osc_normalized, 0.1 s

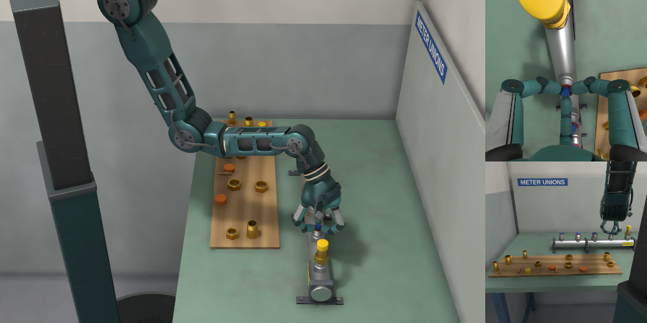R 421 -306 918, 0 0 -100, -50 87 0, 19, tips 0 -18 136, 15 9 136, -15 9 136. Base. Camera -158 -1288 1960, 29 75 -60, 93 -36 0

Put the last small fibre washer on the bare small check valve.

[0.000, 0.000, 0.000, 0.000, 0.000, 0.000, 0.72, 0.000, -0.010, 0.000, 0.013, 0.006, 0.000, -0.013, 0.013, 0.000, 0.000, 0.000, 0.000]
